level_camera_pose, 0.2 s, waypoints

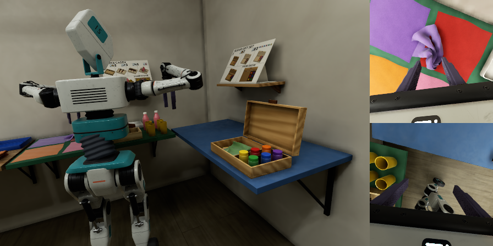R -117 186 1293, 0 100 0, 46 0 -89, 126. L -933 283 1526, -15 98 12, 62 0 79, 58. Base. Camera 1234, -2 23 97, 100 8 0
R471546573500600500546500411126 L267571631485598512562500579058 B500500500

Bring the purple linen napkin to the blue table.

L268578632487599511563500577045
